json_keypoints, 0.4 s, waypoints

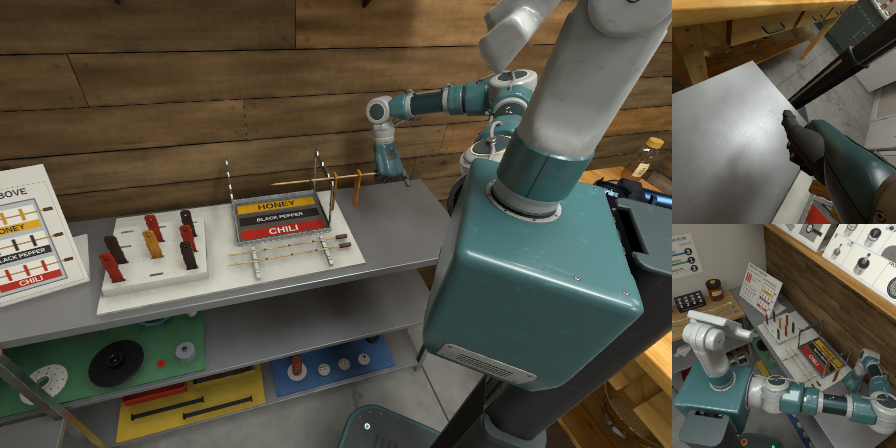R 295 -525 139, 20 -16 -97, -75 61 -26, 0, tips 54 100 78, 23 47 56, 5 45 53, -12 42 47, -29 43 48. Base. Camera 146 370 760, 23 -71 -67, -93 -37 7
{"arm": {"points": [270.9, -506.1, 254.5, 302.6, -531.3, 141.1, 287.7, -519.0, 136.0], "thumb": [53.5, 100.5, 77.6], "index": [22.5, 46.7, 56.4], "middle": [5.1, 44.6, 53.4], "ring": [-12.0, 41.9, 46.8], "little": [-28.9, 43.5, 48.4]}, "base": [0.0, 0.0, 0.000]}

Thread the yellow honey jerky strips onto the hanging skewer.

{"arm": {"points": [247.2, -479.0, 258.5, 278.3, -504.3, 145.0, 263.4, -491.9, 139.9], "index": [22.7, 48.6, 55.2], "middle": [5.1, 46.6, 52.9], "ring": [-12.1, 43.1, 45.9], "little": [-29.1, 44.4, 48.0]}, "base": [0.1, 0.0, 0.000]}
